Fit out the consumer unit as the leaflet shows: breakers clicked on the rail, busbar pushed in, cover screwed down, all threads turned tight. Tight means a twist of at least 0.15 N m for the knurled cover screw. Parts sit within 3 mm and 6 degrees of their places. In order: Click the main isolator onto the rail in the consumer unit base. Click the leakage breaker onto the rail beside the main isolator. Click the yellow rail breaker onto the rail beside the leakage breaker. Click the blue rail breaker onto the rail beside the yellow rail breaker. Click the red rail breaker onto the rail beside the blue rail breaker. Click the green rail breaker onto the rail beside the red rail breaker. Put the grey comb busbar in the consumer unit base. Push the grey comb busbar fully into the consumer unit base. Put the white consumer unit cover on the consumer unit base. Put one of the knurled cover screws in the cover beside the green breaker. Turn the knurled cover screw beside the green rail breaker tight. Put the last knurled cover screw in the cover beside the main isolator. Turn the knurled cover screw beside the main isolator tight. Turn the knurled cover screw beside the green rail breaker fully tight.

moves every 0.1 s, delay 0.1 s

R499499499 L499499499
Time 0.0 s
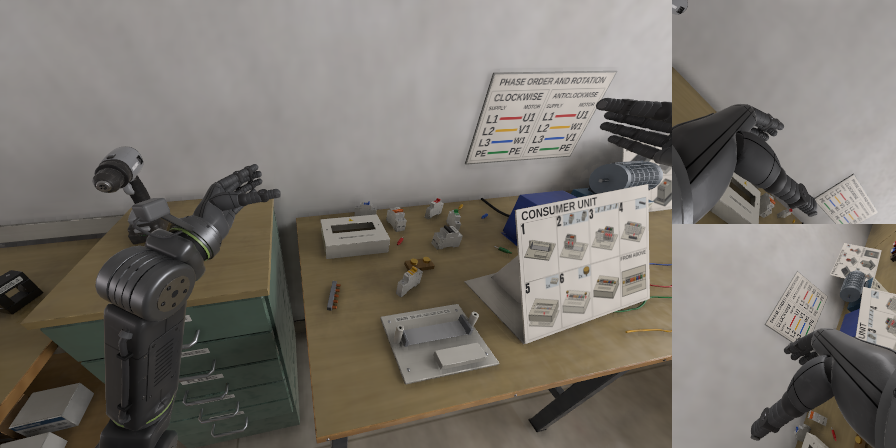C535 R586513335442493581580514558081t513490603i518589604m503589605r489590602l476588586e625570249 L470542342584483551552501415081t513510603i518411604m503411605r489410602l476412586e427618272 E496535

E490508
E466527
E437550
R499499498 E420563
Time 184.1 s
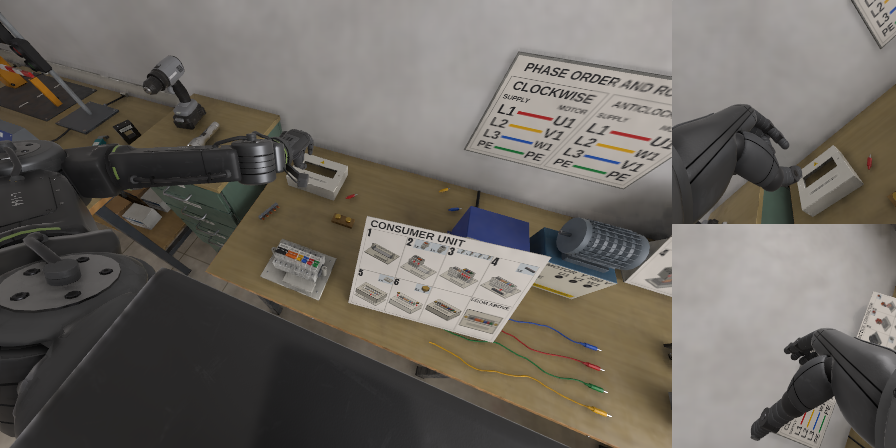C558 R624505289484493599598515516081t513490603i518589604m503589605r489590602l476588586e621562195 L482604368513592537464539415014t512480604i513442605m505464562r492466555l482467550e395563309 E522558

L509438534505500496500
L509441533505500497500
L507449528504500497500
L505459522504500498500
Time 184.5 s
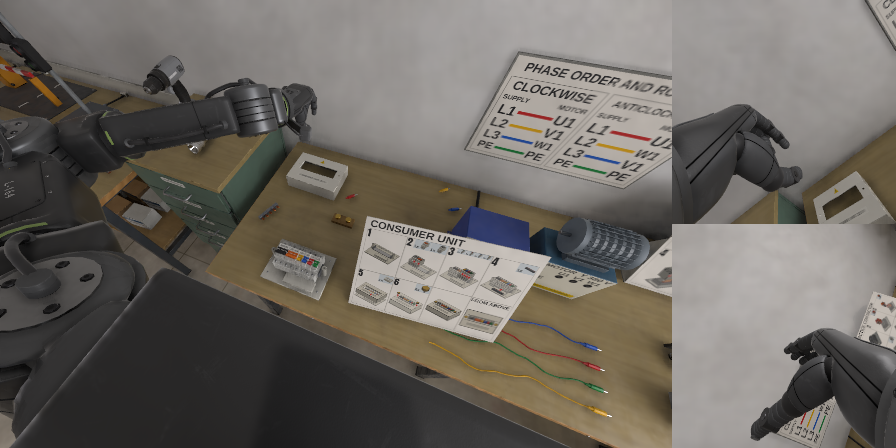C558 R624505289485493599598515516081t513490603i518589604m503589605r489590602l476588586e621562195 L485585379516590541465544417015t512480604i513441606m505464562r492466556l482467550e398559313 E522558

L503473513
hold
hold
hold
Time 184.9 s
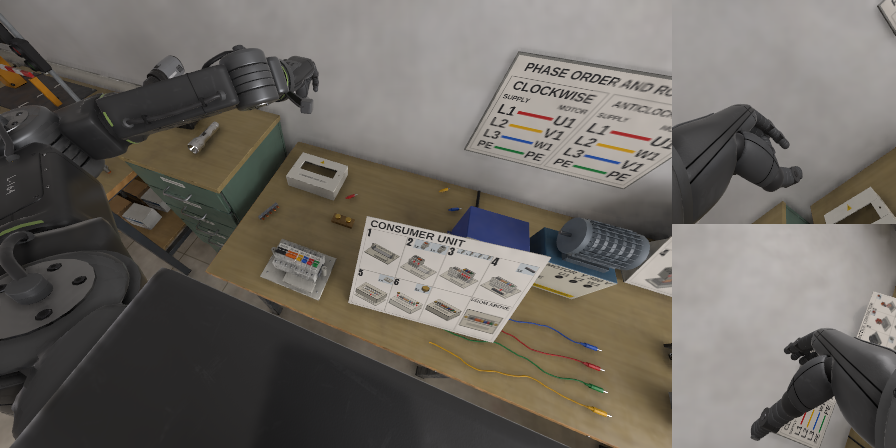C558 R624505289484493599598515516081t513490603i518589604m503589605r489590602l476588586e621562195 L486577384518588543466547418015t512480604i513441606m505464562r492466556l482467550e401557316 E522558

hold
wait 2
B505506500
B513515500
B523526500
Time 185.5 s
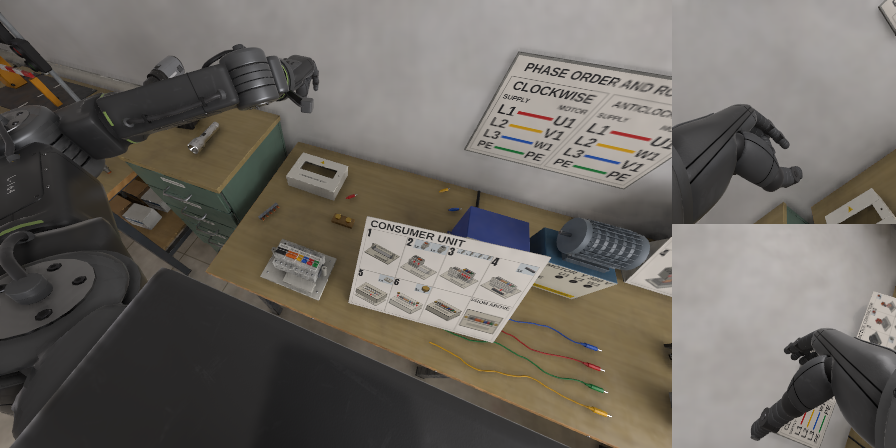C558 R624505289484492598598515516081t513490603i518589604m503589605r489590602l476588586e620562196 L486576384518588544466547419015t512480604i513441606m505464562r492466556l482467550e400557317 E522558

B531534500
B537541500
B540545500
B541547500
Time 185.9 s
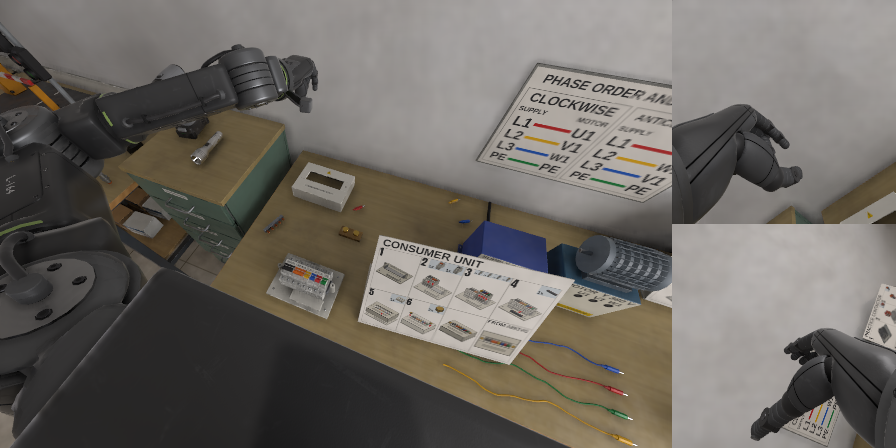C558 R624505290484493599598514516081t513490603i518589604m503589605r489590602l476588586e619561198 L486577384518588543466547419015t512480604i513441606m505464562r492466556l482467550e399557319 E522558

L501498497 B539545500
B535540501
B529532501
B521523500
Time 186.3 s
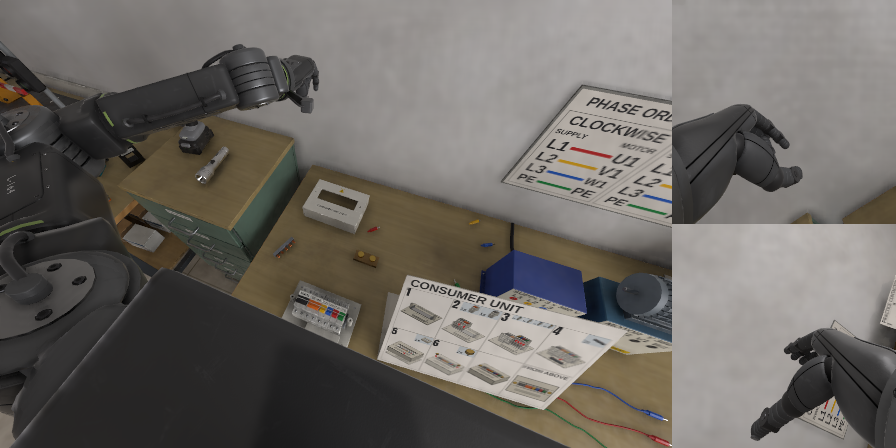C558 R624505289484493599598514516081t513490603i518589604m503589605r489590602l476588586e621562193 L487577383518588543466547418015t512480604i513441606m505464562r492466556l482467550e401557315 E522558

B511513500
hold
hold
hold
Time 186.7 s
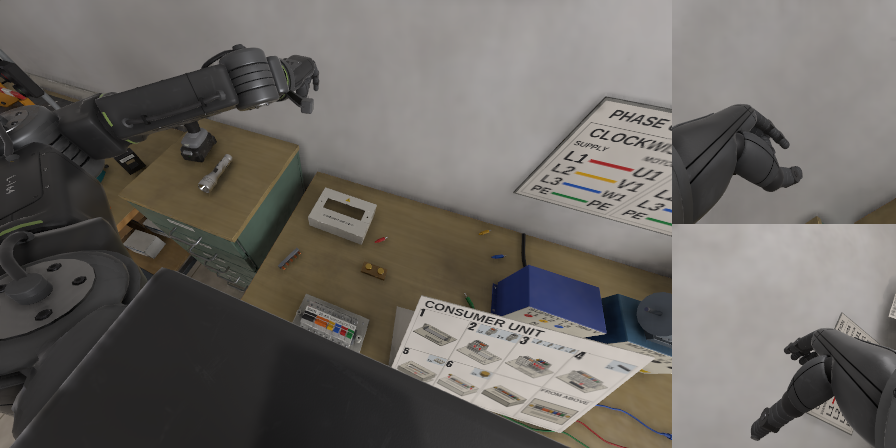C558 R624505288485493599598514516081t513490603i518589604m503589605r489590602l476588586e621563193 L487577383518588543466547418015t512480604i513441606m505464562r492466556l482467550e402557314 E522558

hold
hold
hold
hold
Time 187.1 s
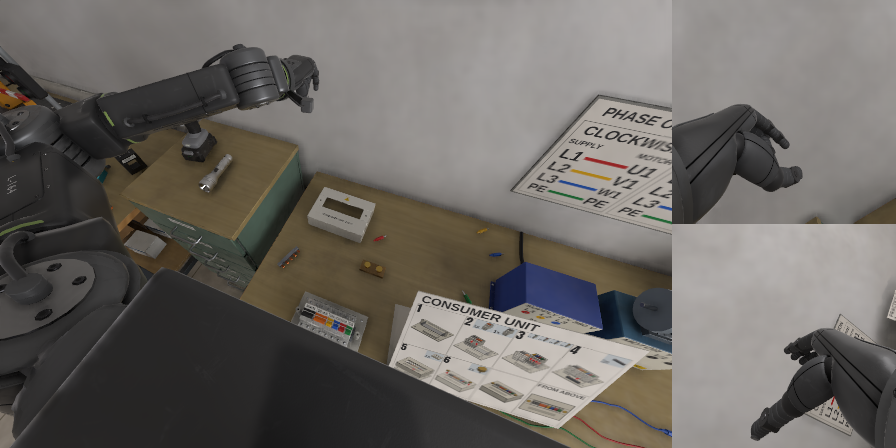C558 R624505289484493599598515516081t513490603i518589604m503589605r489590602l476588586e620562195 L487577384518588544466547419015t512480604i513441606m505464562r492466556l482467550e401557317 E522558

hold
hold
hold
hold
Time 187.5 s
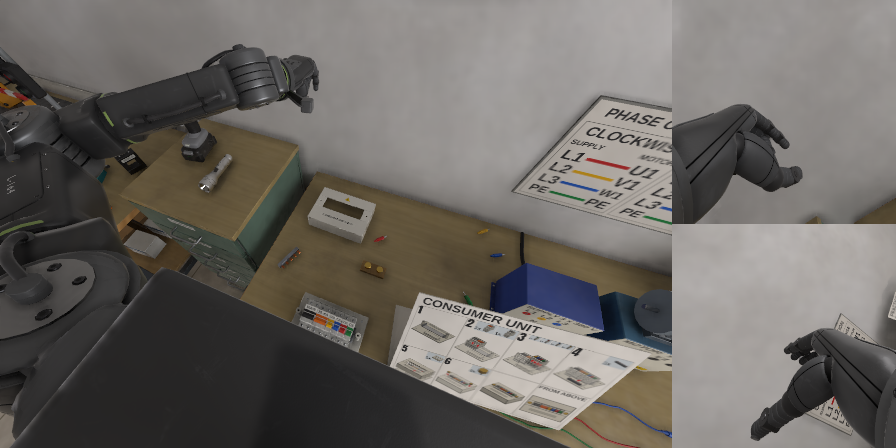C558 R624505289484493599598514516081t513490603i518589604m503589605r489590602l476588586e621562195 L487577384518588544466547419015t512480604i513441606m505464562r492466556l482467550e401557316 E522558

hold
hold
L496510494500505503500
L493522488501512506500
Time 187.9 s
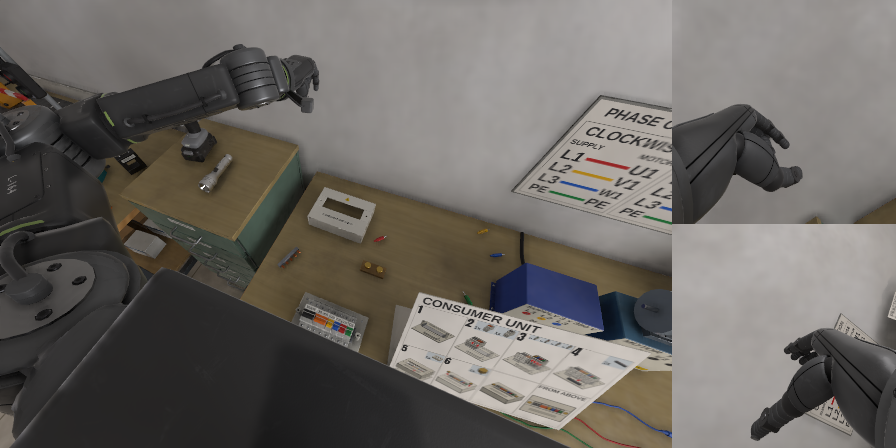C558 R624505289484493599598515516081t513490603i518589604m503589605r489590602l476588586e621562194 L487577384518588543466547419015t512480604i513441606m505464562r492466556l482467550e401557316 E522558

L489538481501520510500
L485550476501526512500
L483557473501529514500
L483561471501531515500
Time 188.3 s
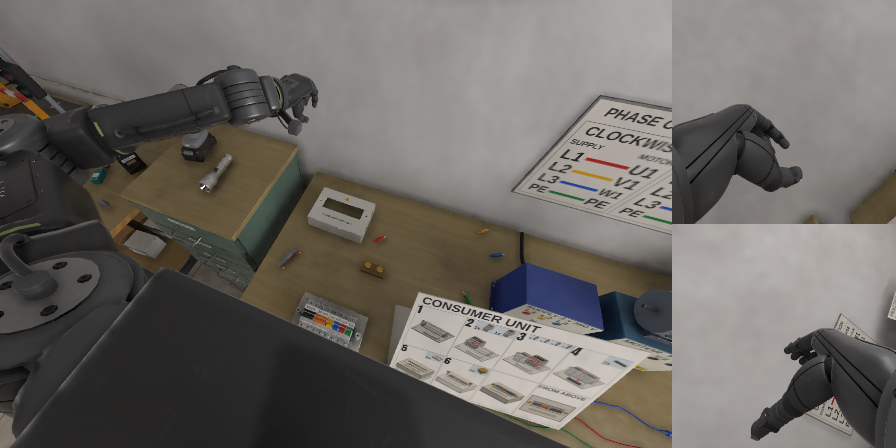C558 R624505289484493599598515517081t513490603i518589604m503589605r489590602l476588586e621562195 L484587379517589541448544426015t512480604i513441606m505464562r492466556l482467550e396557312 E522558

L483563470501532515500
L483564469501533515500
L482564469500534514500
L482563469500534513500
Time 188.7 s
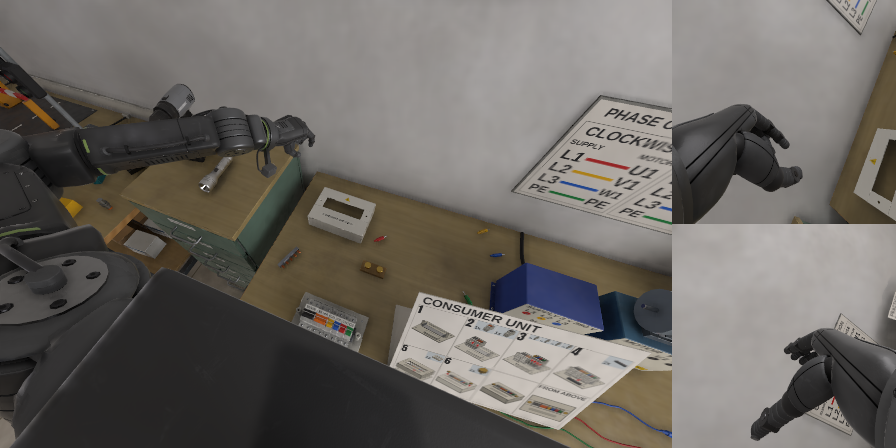C558 R624505289484493599598514516081t513490603i518589604m503589605r489590602l476588586e621562195 L478609369515592536417532454015t512480604i513441606m505464562r492466556l482467550e391557305 E522558

L483560472500532511500
L483556475499530509500
L484556475499531508500
L484558473497533506500
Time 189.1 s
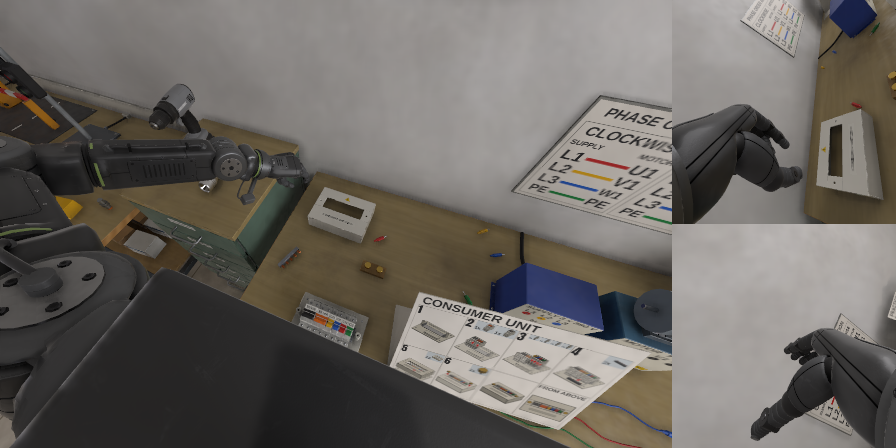C558 R624505289484493599598514516081t513490603i518589604m503589605r489590602l476588586e621562195 L473628360515594530403520485015t512480604i513441606m505464562r492466556l482467550e391559305 E522558

L484560472496535504500
L484560471495536503500
L484561471495536502500
L484562470495536503500
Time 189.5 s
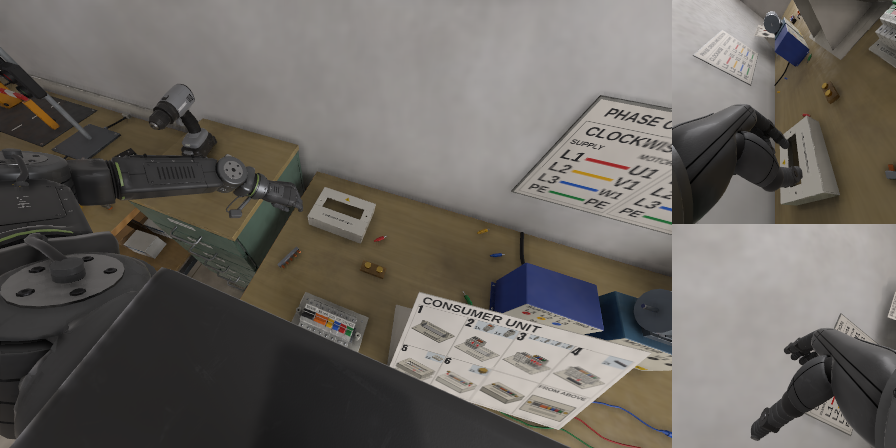C558 R624505289484493599598515516081t513490603i518589604m503589605r489590602l476588586e621562195 L468645353518596521402514516015t512480604i513441606m505464562r492466556l482467550e394566307 E522558

L484562471495536503500
L484561472495535503500e534537514
L487555477495529503500
L491547484497519502500
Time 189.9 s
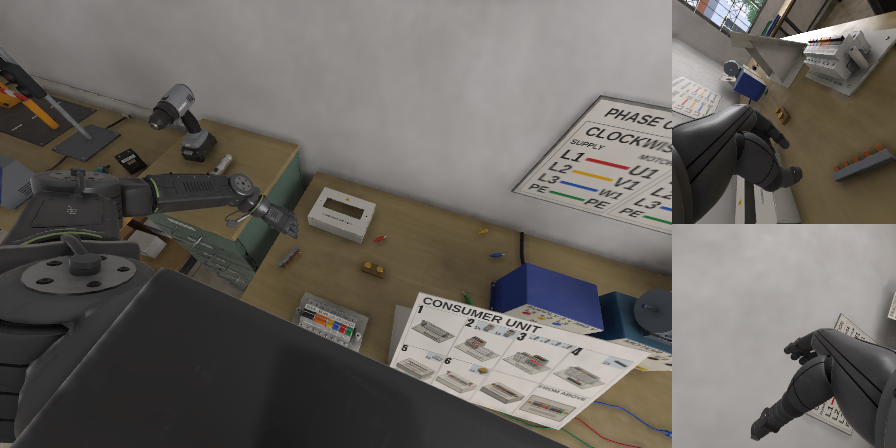C558 R624505289484493599598515516081t513490603i518589604m503589605r489590602l476588586e621562195 L463667342521598506418514555015t512480604i513441606m505464562r492466556l482467550e405580311 E522558

L496533491499510502500
L498519495
hold
hold
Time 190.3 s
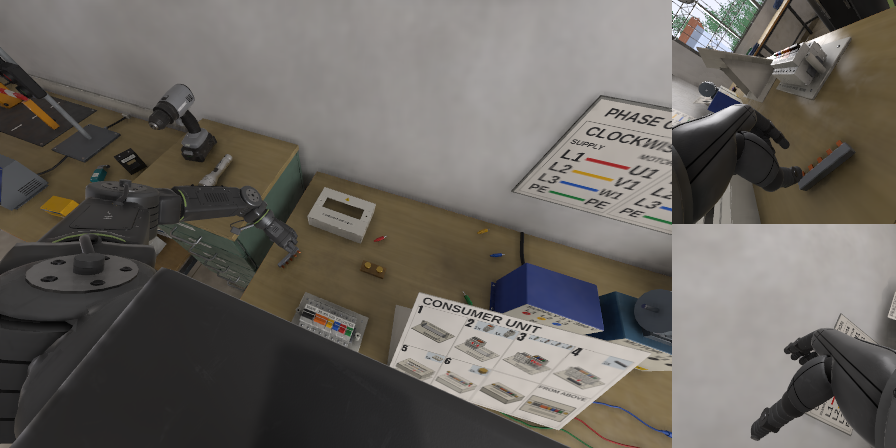C558 R624505289484493599598515516081t513490603i518589604m503589605r489590602l476588586e621562195 L461678339520598501425514565015t512480604i513441606m505464562r492466556l482467550e410586312 E522558

hold
hold
L499507501500501500500
L498514502
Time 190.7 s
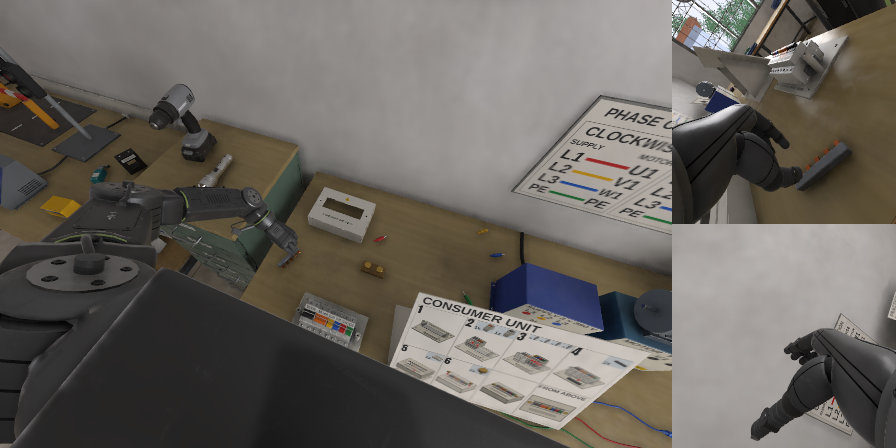C558 R624505289484493599598514516081t513490603i518589604m503589605r489590602l476588586e621562195 L461678339520598502425514565015t512480604i513441606m505464562r492466556l482467550e410586312 E522558

L497522502
L498525501500501501500t500497500i499504500
L499525500t500495500i500506500
L499522500i500506500
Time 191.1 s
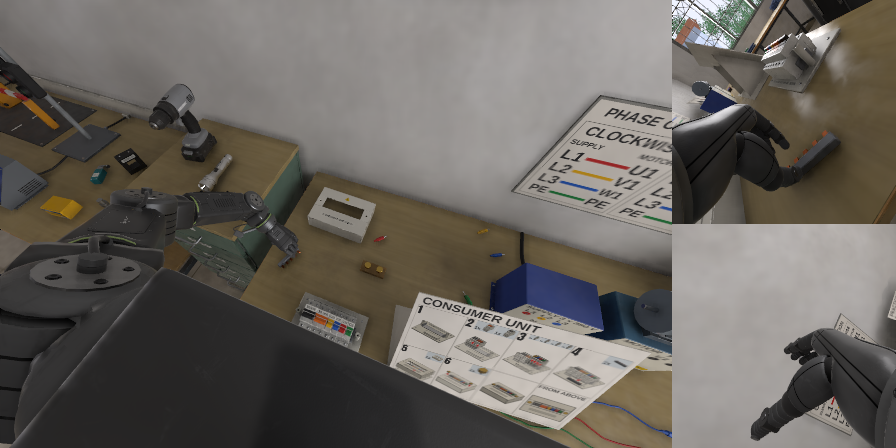C558 R624505289484493599598515516081t513490603i518589604m503589605r489590602l476588586e621562195 L460685340520598501426514566013t512479604i512443606m505464562r492466556l482467550e415590312 E522558

L499515499t500496500i501507500
Lt500496500i500506500
Li501507500
L500501499500500500500t500496500i501507499
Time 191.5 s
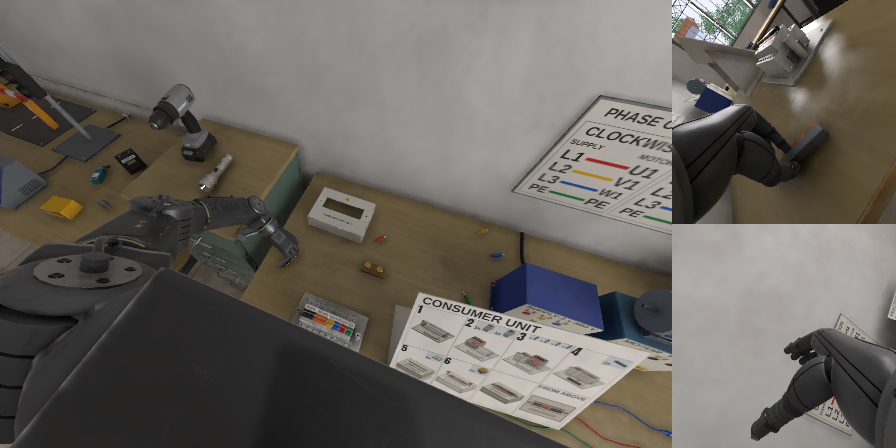C558 R624505289484493599598515516081t513490603i518589604m503589605r489590602l476588586e621562195 L460689340519598501426514566004t512474604i513451606m505464562r492466556l482467550e420595312 E522558

Lt501499500i501504499
Lt501493498i501508497m500500499r500500499l501500499
Lt502488496i502512495m500500497r500500497l501500498
Lt502486495i502513494
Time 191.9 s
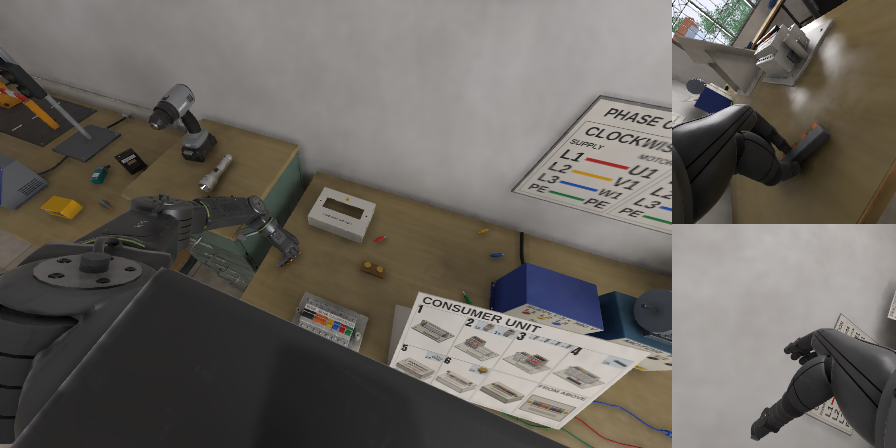C558 R624505289484493599598515516081t513490603i518589604m503589605r489590602l476588586e621562195 L460689340519598501426513566003t512474604i513453606m505464562r492466555l482467550e420595312 E522558

L500501499t502486496i503513495m500500497l501500498
Li502513495m500500497r500500498l501500498
Lr500500498
Lm500500497r500500498l500500498
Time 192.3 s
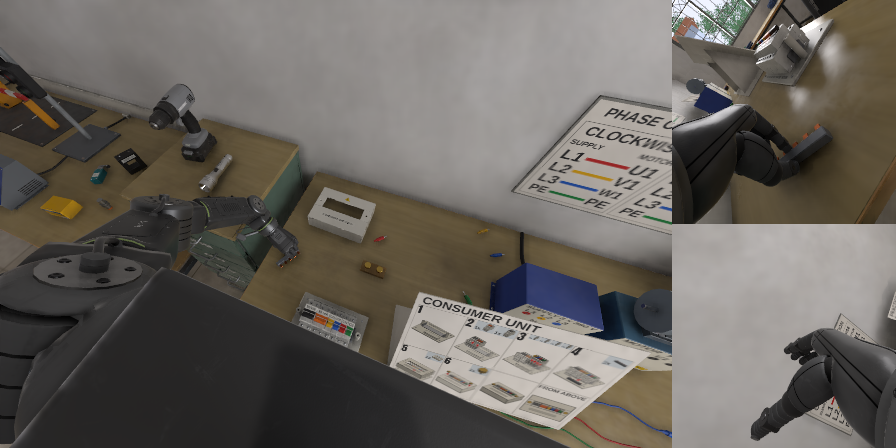C558 R624505289484493599598514516081t513490603i518589604m503589605r489590602l476588586e621562195 L460689340519598501426513566002t512473604i514453605m505464558r492466552l483467547e420595312 E522558

L500500499
L500492499m500500497r500500498l500500498
L500481499501500500500e483483503
L500467499506499503500t502488496i502511496r500500498l500499498
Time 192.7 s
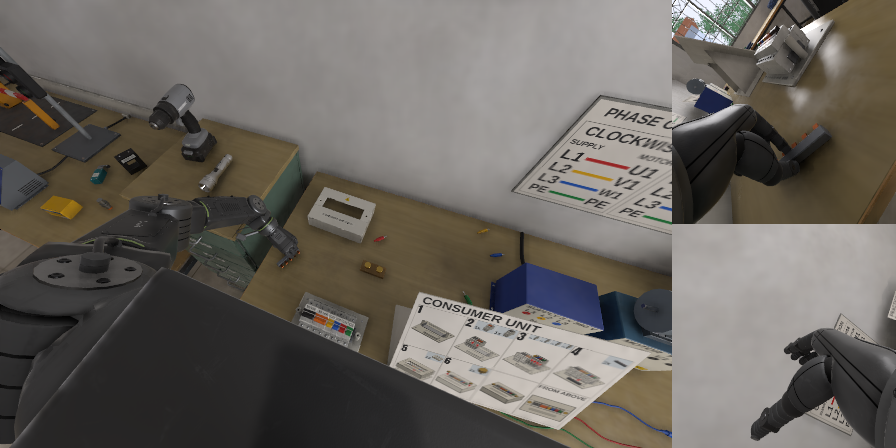C558 R624505289484493599598515516081t513490603i518589604m503589605r489590602l476588586e621562195 L460688340519598501426514566002t512473604i513454605m505463555r492466550l482467545e419594312 E522558

L500456498512499505500t501492498i501507498m500499499r500499498
L500449496516499507500t502493498r500499499
L500447496518498507500t502492498i502509497l500499500
L501453496517498506500t502490497i502510496r499499500l500499500
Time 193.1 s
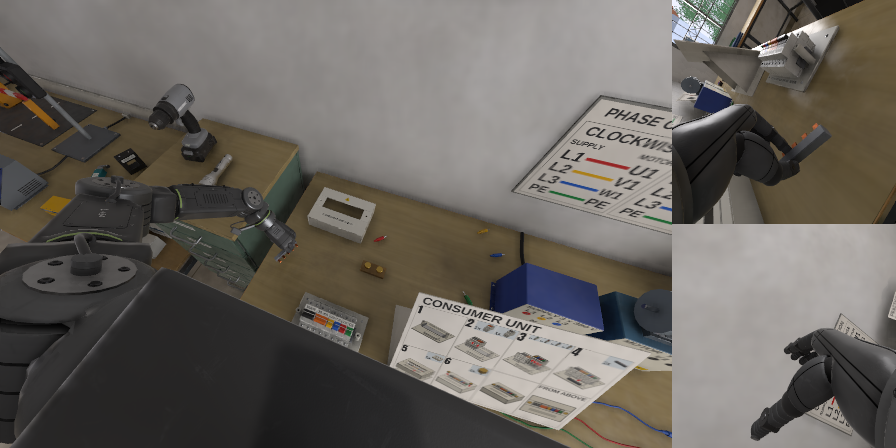C558 R624505289484493599598514516081t513490603i518589604m503589605r489590602l476588586e621562195 L460676340513598514425500566003t513473604i513453606m505463553r492466548l482466544e408583312 E522558

L502463497513498504500t501489497i502512496r499499499
L502476497508499502500t501487496i501512495l500499499
L501487498504500501500t501491497i501508497r500499499
L500495499t501494498i501506498r500499500
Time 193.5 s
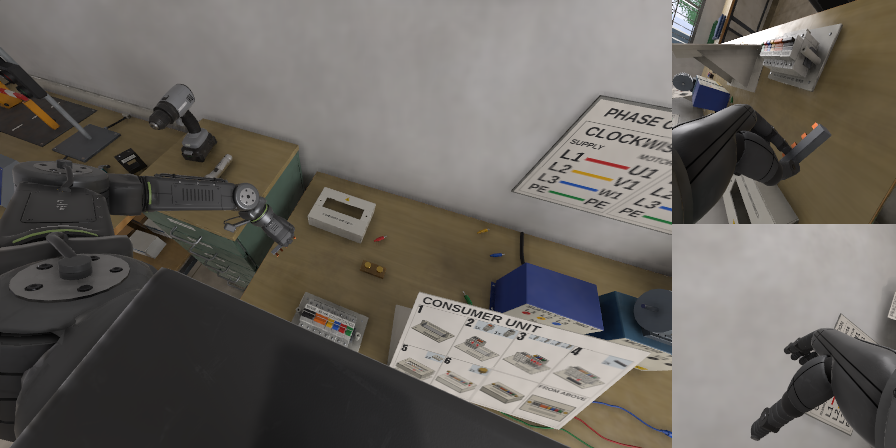C558 R624505289484493599598515516081t513490603i518589604m503589605r489590602l476588586e621562195 L460664340507596528424487564002t513473604i513453606m505462553r491465547l482465543e398571309 E522558

Lm500500501r500500501l500501501
hold
Lm500500502r500500501
B499500500
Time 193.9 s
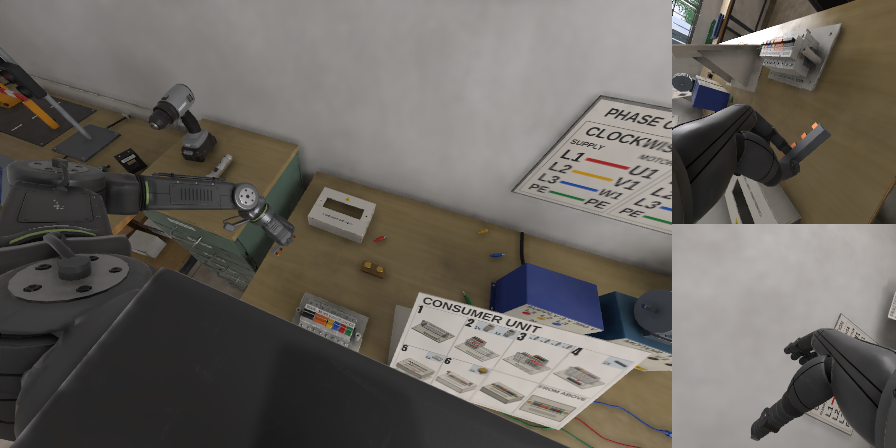C558 R624505289484493599598514516081t513490603i518589604m503589605r489590602l476588586e621562195 L460664340507596528424487564003t513473604i513453606m505462554r491465548l482466544e398571309 E522558

B493497500
B480492500
B466486500
B456482500
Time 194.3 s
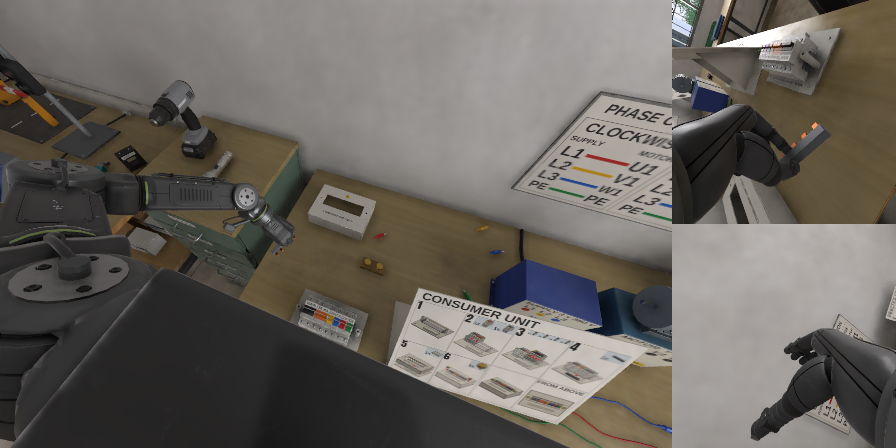C558 R624505289485493599598515516081t513490603i518589604m503589605r489590602l476588586e621562193 L460664338507596527424487564003t513473604i513453606m505462555r492465549l481466544e398571308 E522558

B449479500
B446478499
B448478499
B454481500
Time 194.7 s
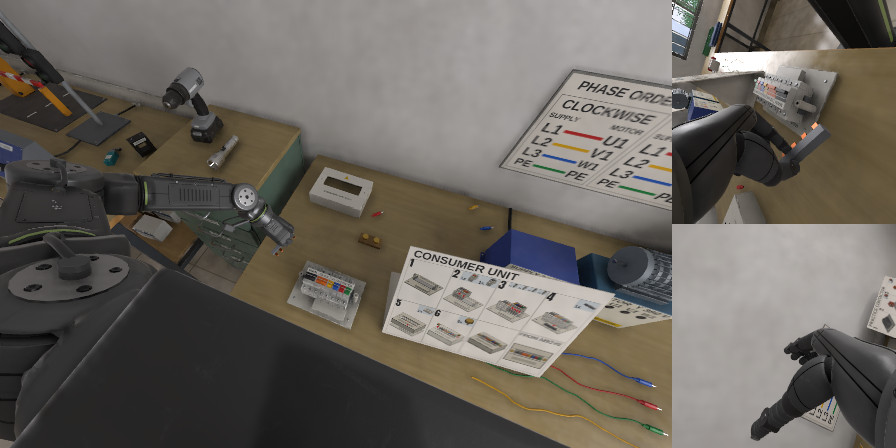C557 R624505289484492598598514517081t513490603i518589604m503589605r489590602l476588586e621562196 L460663341507596528424487564003t513473604i513453606m505462555r492465549l481466544e398571311 E522558

B464485500
B477491500
hold
hold
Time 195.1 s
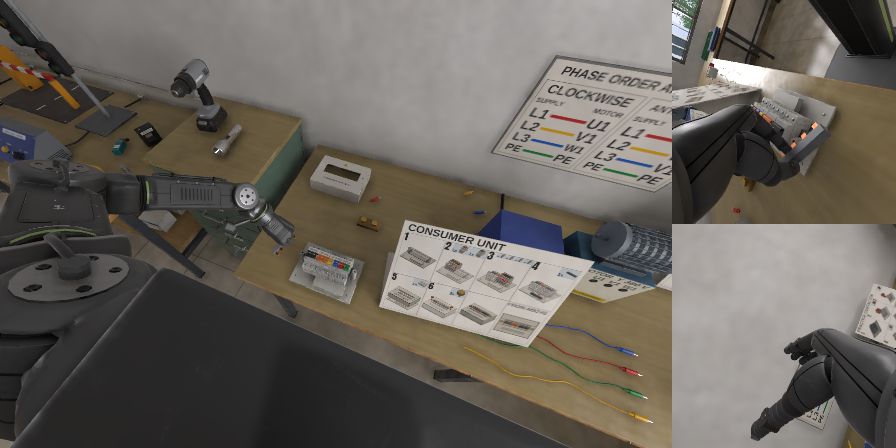C557 R624505289484492598598514517081t513490603i518589604m503589605r489590602l476588586e621562198 L460663341507596529424486564003t513473604i513453606m505462555r492465549l481466544e398571312 E522558

hold
hold
hold
hold
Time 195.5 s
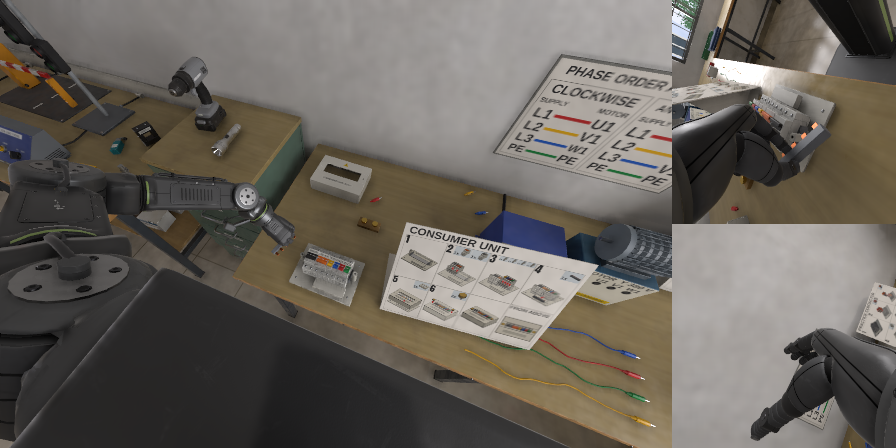C558 R624505289484493599598515516081t513490603i518589604m503589605r489590602l476588586e621562193 L461664340507596528424487564003t513473604i513453606m505462555r492465549l481466544e398571308 E522558

hold
hold
hold
L507500500499493498500
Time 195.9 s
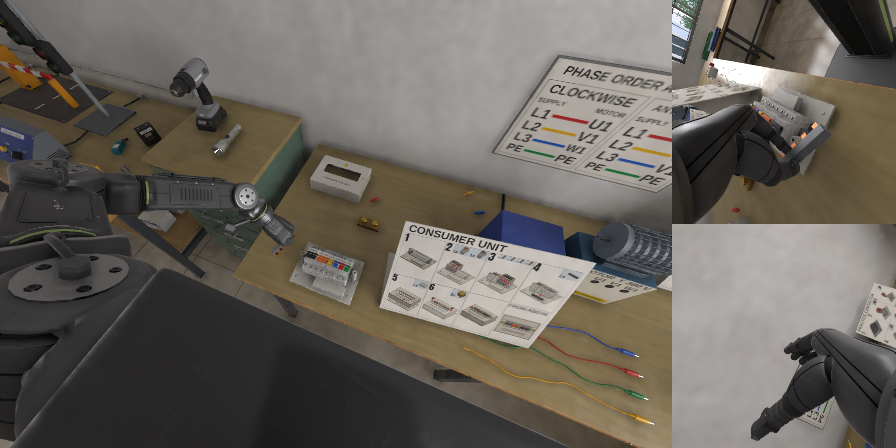C558 R624505289484493599598514516081t513490603i518589604m503589605r489590602l476588586e621562195 L461664340507596528424487564003t513473604i513453606m505462555r492465549l481466544e398571310 E522558

R499499498 L515499497499484495500
L526499495498474491500
L532499495498467489500
L532499496498467489500t500492498i501508497l501500501
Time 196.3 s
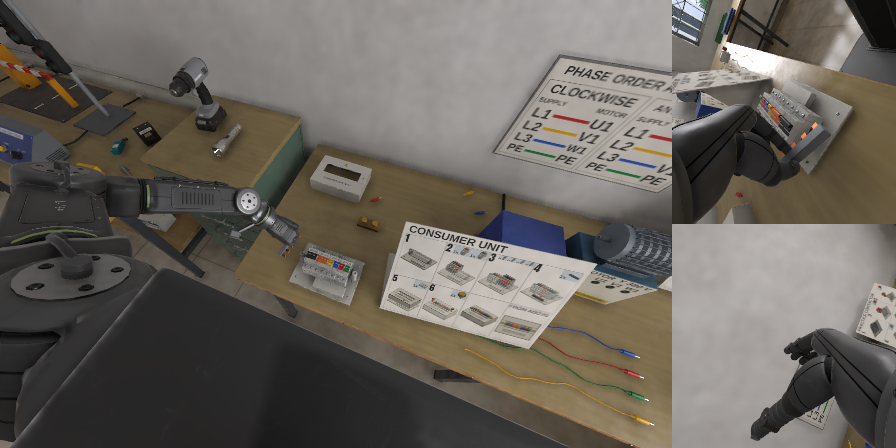C558 R624505289484493599598514516081t513490603i518589604m503589605r489590602l476588586e621562195 L466664340507596528414492550003t513473604i513453606m505462555r492465549l481466544e398572309 E522558

L529499496498470490500t501491498i502510497m500500499l501500500
L526499496498473491500t501489497i502511496m500500498r500500499
L526498494498475491500t501487496i502513495l500499499
L526498491498475491500t501486495i502514494
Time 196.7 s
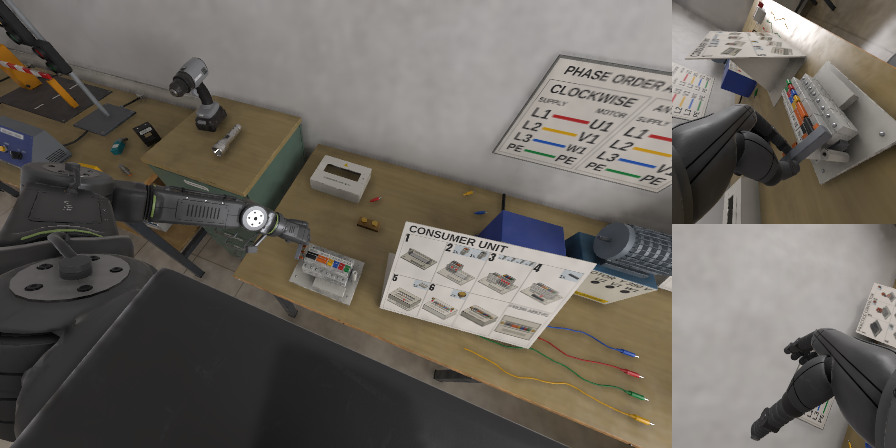C558 R624505289484493599598515516081t513490603i518589604m503589605r489590602l476588586e621562195 L474664339507596528402501519003t512473604i514453606m505462554r492465548l482466544e399573309 E522558

L525498489498473490500m500500499r500499499
L523498488499469491500l500500499
L520498486499463491500t502487496
L518498482498458491500
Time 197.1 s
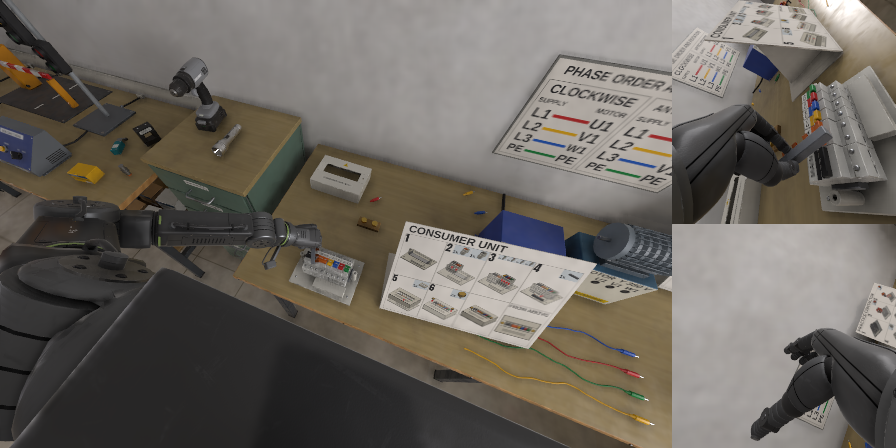C558 R624505289484493599598514517081t513490603i518589604m503589605r489590602l476588586e621562195 L484664335508596527401511491002t512473604i513454605m505462553r492464547l482465543e398583302 E522558

L514499478498454492500e514563418
L509499472497453493500e524559411
L505499467497452494500e533552405
L502500463497453495500
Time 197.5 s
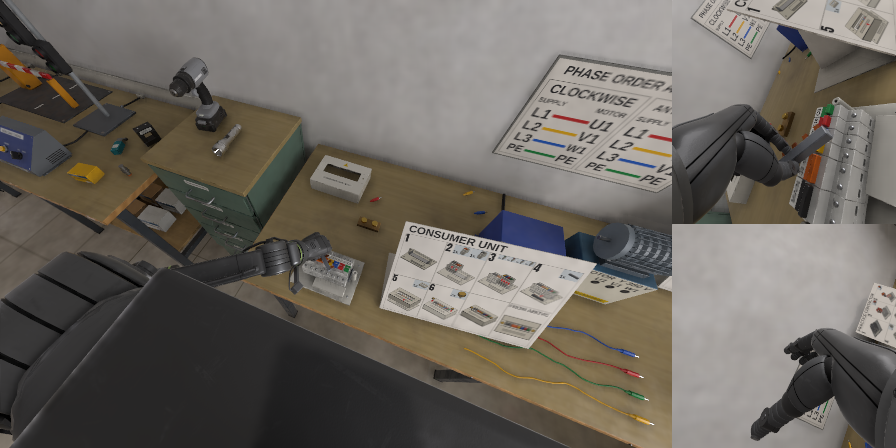C558 R624505289484493599598515516081t513490603i518589604m503589605r489590602l476588586e621562195 L490664326504596526420519442002t512473604i514454605m505462553r492464547l482465543e403607272 E522558

L501502460496453496500
L500507462496457496500
L500516467496463497500
L500525475497473498500
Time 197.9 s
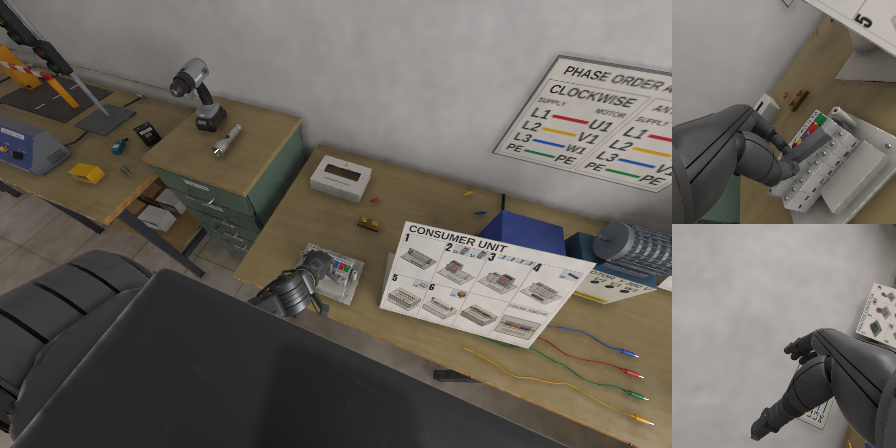C558 R624505289485493599598515516081t513490603i518589604m503589605r489590602l476588586e621562195 L490665316499597523452519415002t512473604i514454605m505462553r492464547l482465543e414615250 E522558

L500533483498483499500t503486495i502512495
L499537491t503488496i502510496e521504486
L499536496t502486496i502512496e513504497
L499530498i502513495e509504502
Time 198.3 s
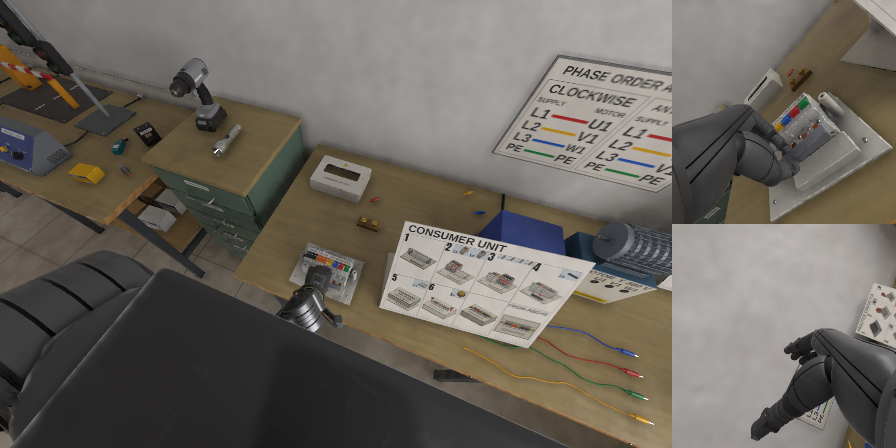C558 R624505289485493599598515516081t513490603i518589604m503589605r489590602l476588586e620562195 L490676311496598520469518406002t513473604i514453606m505462553r492464547l482465543e426618236 E522558

L499520498
hold
Lt502490497i502509497
Lt501493498i501506498
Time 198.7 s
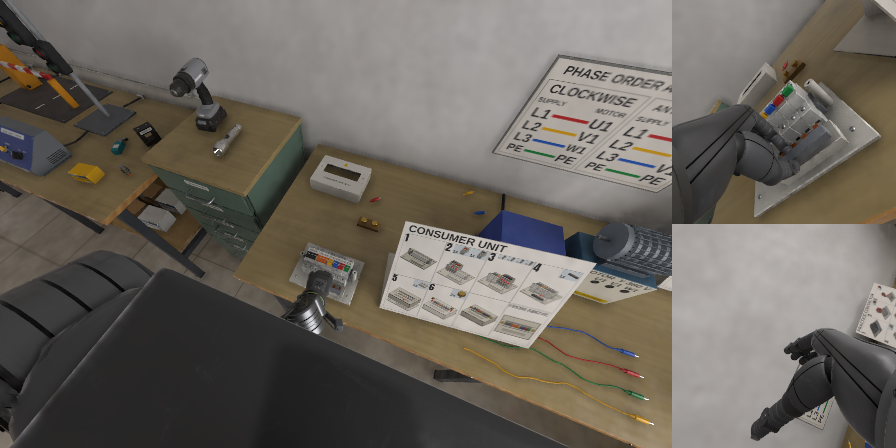C558 R624505289484493599598515516081t513490603i518589604m503589605r489590602l476588586e621562195 L490681310496598520470518406002t513473604i513453606m505462553r492464547l482465543e428618236 E522558

L499500500m500500501r500501501l500500501
Lm500500502
Lt501494498l501501502
hold
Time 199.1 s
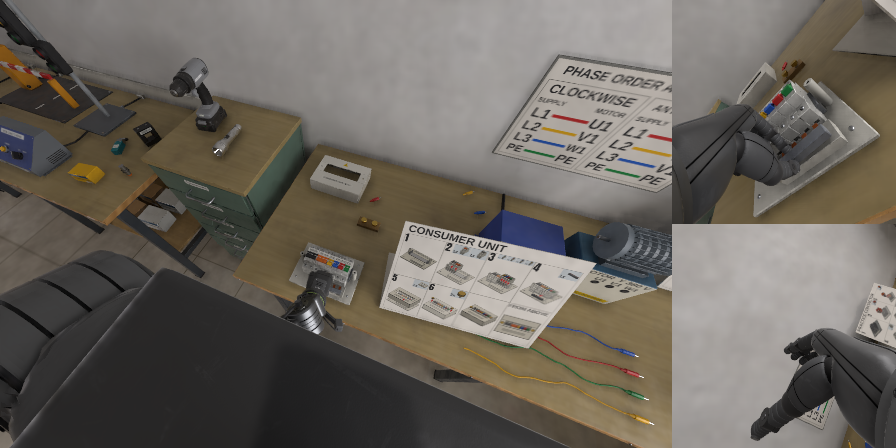C558 R624505289484493599598515516081t513490603i518589604m503589605r489590602l476588586e621562195 L490681310496598520470518406003t513473604i513453606m505462554r492465548l481465543e428618236 E522558

L500500500500502500500
L500502500500504500500
L500503500500505500500
L499504500
hold
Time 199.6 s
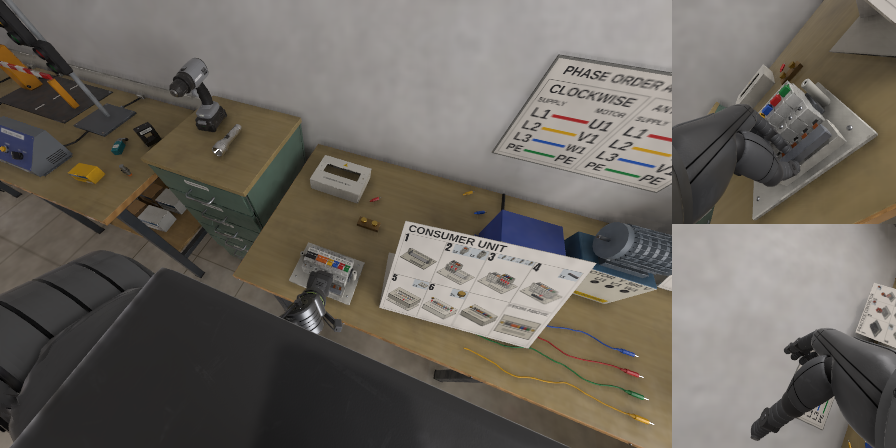C558 R624505289484493599598515516081t513490603i518589604m503589605r489590602l476588586e620562195 L491682310496598520467518407003t513473604i513453606m505462555r492465548l482466544e427618237 E522558

L499501500500501500500
hold
hold
L500501500
L500502501
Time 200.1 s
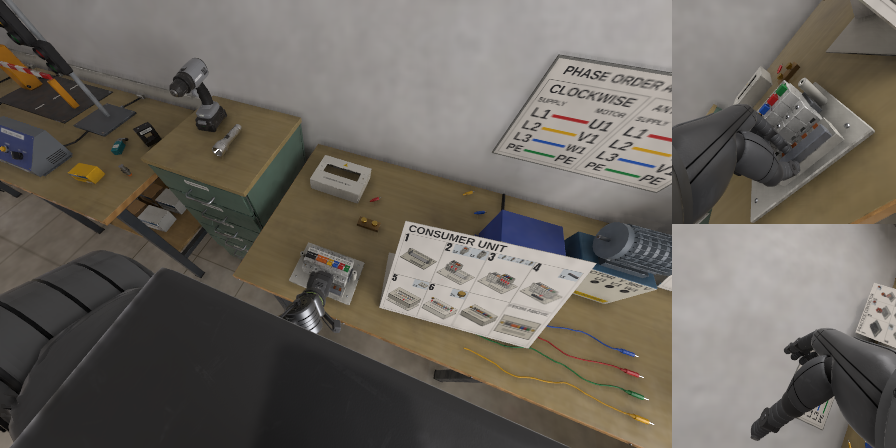C558 R624505289484493599598515516081t513490603i518589604m503589605r489590602l476588586e621562195 L491682310496598520465517408003t513473604i513453606m505462555r492465548l482466544e427618238 E522558

hold
hold
hold
hold
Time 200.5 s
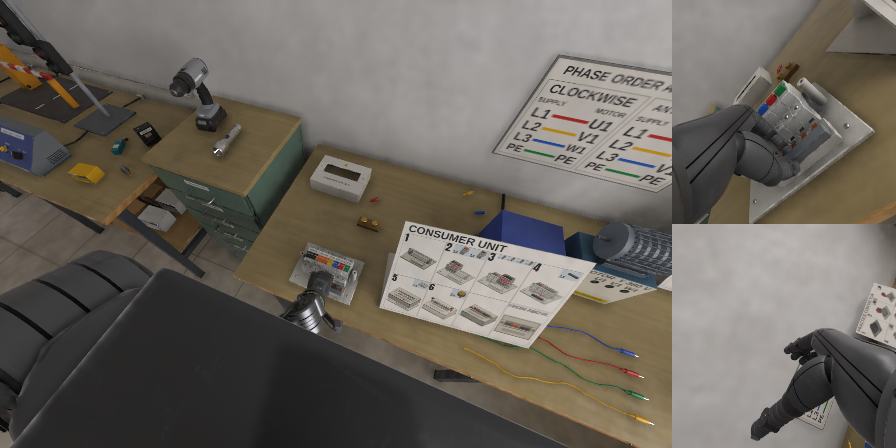C558 R624505289484493599598515516081t513490603i518589604m503589605r489590602l476588586e621562195 L491683311496598520465517408003t513473604i513453606m505462555r492465548l482466544e427618238 E522558

Lt500496499i500503499
Lt499500500i500501500
Lt500501500i500499500
Lt500502500i500499500
Lt501502500i500498500
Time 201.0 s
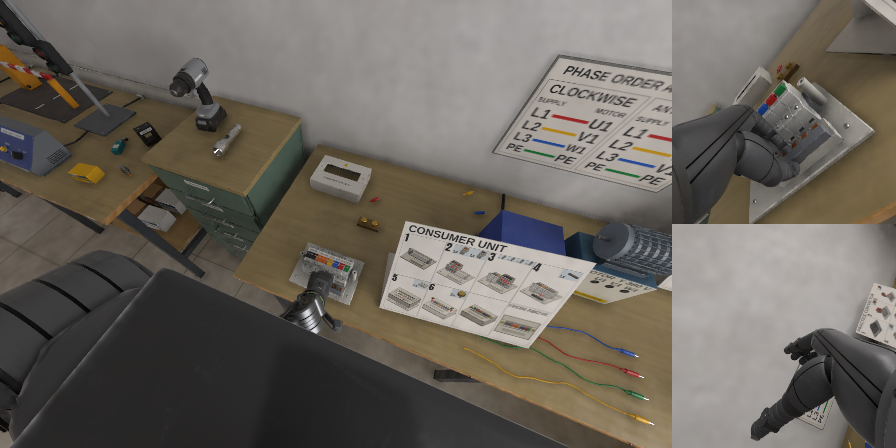C558 R624505289484493599598515516081t513490603i518589604m503589605r489590602l476588586e621562195 L491683311496598520465517408005t512475604i513452606m505462555r492465548l482466544e427618238 E522558

Lt501503500i500497500
Lt500505500i499492499m500501502r500501502l500500501
Lt500503500m500501503r500502503l500501503
Lt499500500m500500502r500501505
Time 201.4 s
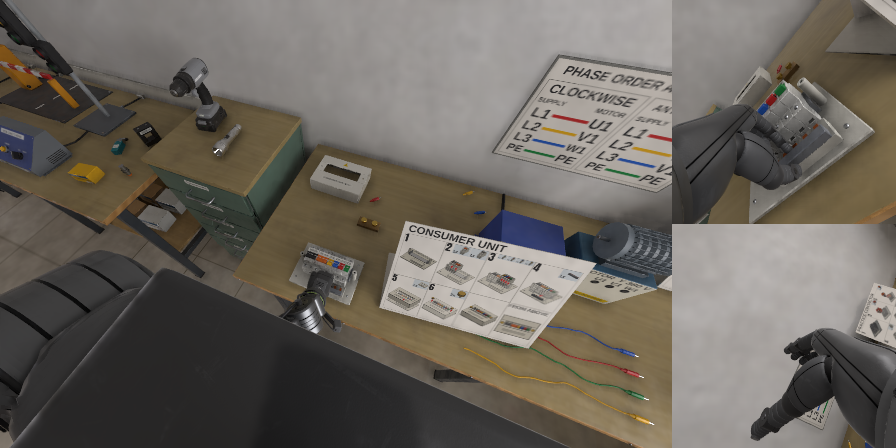C558 R624505289484493599598515516081t513490603i518589604m503589605r489590602l476588586e621562195 L491683311496598520465517408011t513479604i513447605m505463556r492465549l482466545e427618238 E522558

Lt500498500m500500502l500500503
Lm500500502l500500502
Li499496501r500500502
Lm500500502l500500501
Li499495501
Lm500500502r500500501
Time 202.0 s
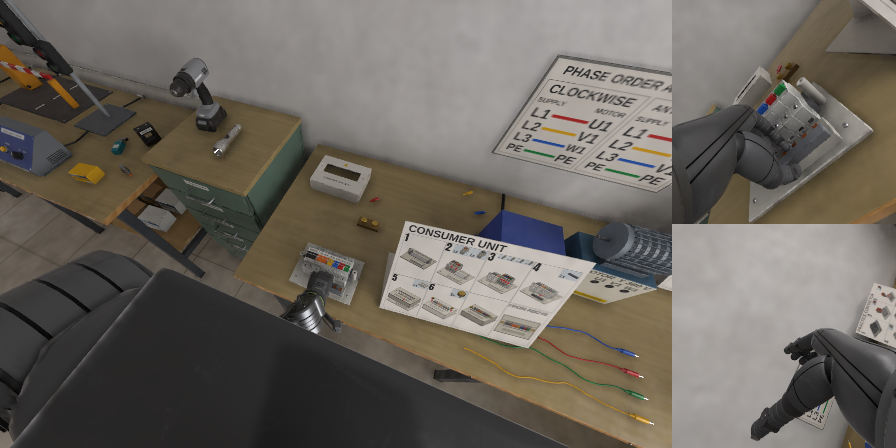C558 R624505289484493599598515516081t513490603i518589604m503589605r489590602l476588586e621562195 L491683311496598520465517408010t513477604i513445605m506463560r492466555l482467549e427618238 E522558

hold
Li500495501m500500502l501501501
L499495501
L499488500
L498485496500501498500t500495500i500505500
L498487489498502496500
